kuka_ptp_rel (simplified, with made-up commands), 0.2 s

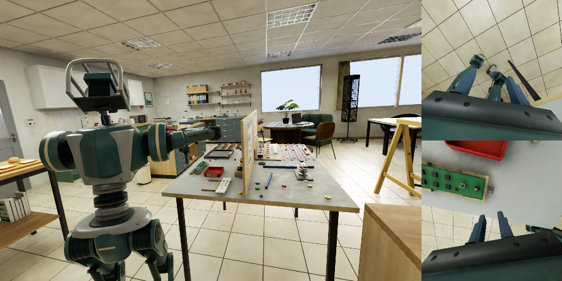R joints 91 61 -94 100 -91 87 -52, 465 -315 113, 1 0 -100, -100 -3 -1, 26. L joints 77 37 -84 131 -99 95 -62, 308 103 94, 0 1 -100, 44 -90 -1, 66. Torso joints 412. Base. Camera -830 -353 492, 98 -11 -19, -12 -99 -7

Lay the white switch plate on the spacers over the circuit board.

R: PTP_REL {A1 0.44, A2 -0.49, A3 0.56, A4 1.31, A5 0.74, A6 0.86, A7 1.32}
L: PTP_REL {A1 0.22, A2 -2.74, A3 -0.48, A4 -1.18, A5 -0.25, A6 -0.11, A7 -0.85}
